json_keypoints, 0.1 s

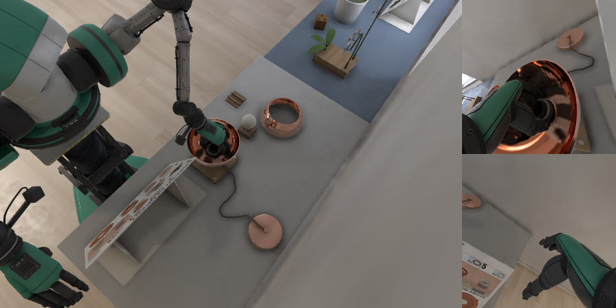R 501 -264 375, 0 1 -100, 100 0 0, 96, tips 15 -12 123, 21 106 124, 4 106 125, -13 107 122, -28 104 102. L 460 290 106, -1 0 -100, -91 -41 1, 44, tips 16 -17 125, 24 -76 125, 5 -76 125, -10 -40 61, -21 -40 55. Base. Camera 790 -115 1100, -24 39 -89, 78 63 6
{"right": {"points": [500.0, -264.9, 495.0, 442.6, -264.2, 374.7, 558.6, -264.1, 375.2], "thumb": [15.0, -12.0, 123.1], "index": [21.1, 105.6, 124.2], "middle": [4.0, 106.3, 125.3], "ring": [-12.5, 106.7, 121.6], "little": [-28.1, 104.4, 102.2]}, "left": {"points": [460.9, 290.2, 226.2, 430.4, 277.3, 106.5, 489.2, 303.6, 106.0], "thumb": [15.8, -16.5, 124.5], "index": [23.8, -75.6, 125.1], "middle": [5.4, -76.4, 125.2], "ring": [-9.6, -39.8, 60.7], "little": [-20.9, -39.7, 54.8]}, "base": [0.0, 0.0, 0.000]}

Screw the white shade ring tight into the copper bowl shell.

{"right": {"points": [499.6, -264.3, 495.3, 442.2, -263.7, 375.0, 558.2, -263.6, 375.6], "thumb": [14.9, -12.0, 123.1]}, "left": {"points": [460.5, 290.8, 226.3, 435.4, 292.6, 106.4, 484.8, 289.4, 106.3], "thumb": [16.8, -38.6, 120.3], "index": [22.7, -64.8, 123.2], "middle": [5.5, -65.4, 122.2], "ring": [-9.6, -40.3, 58.0], "little": [-20.9, -40.2, 53.0]}}
